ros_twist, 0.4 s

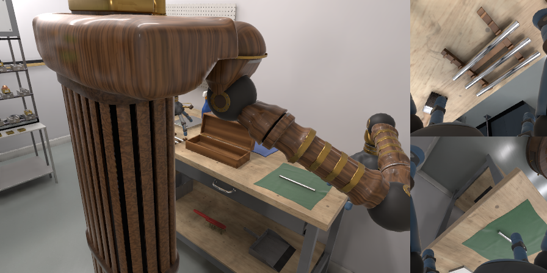R 602 -473 126, 0 0 -100, -7 100 0, 195, tips 0 -110 179, 146 0 157, 0 109 179, -146 0 157. L 531 598 78, 0 0 -100, 3 -100 0, 195, tips 0 110 179, 146 0 157, 0 -110 179, -146 0 157. Base. Camera -436 -684 724, 64 66 -40, 73 -69 3

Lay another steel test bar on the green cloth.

right_twist: {linear: {x: -0.001, y: -0.001, z: 0.000}, angular: {x: 0.00, y: 0.00, z: 0.00}}
right_gripper: {position: 0.195}
right_thumb: {thumb_x: 0.000, thumb_y: 0.000, thumb_z: 0.000}
right_index: {index_x: 0.000, index_y: 0.000, index_z: 0.000}
right_middle: {middle_x: 0.000, middle_y: 0.000, middle_z: 0.000}
right_ring: {ring_x: 0.000, ring_y: 0.000, ring_z: 0.000}
left_twist: {linear: {x: 0.001, y: -0.007, z: -0.103}, angular: {x: 0.00, y: 0.00, z: 0.00}}
left_gripper: {position: 0.195}
left_thumb: {thumb_x: 0.000, thumb_y: 0.000, thumb_z: 0.000}
left_index: {index_x: 0.000, index_y: 0.000, index_z: 0.000}
left_middle: {middle_x: 0.000, middle_y: 0.000, middle_z: 0.000}
left_ring: {ring_x: 0.000, ring_y: 0.000, ring_z: 0.000}
cmd_vel: {linear: {x: 0.000, y: 0.000}, angular: {z: 0.000}}
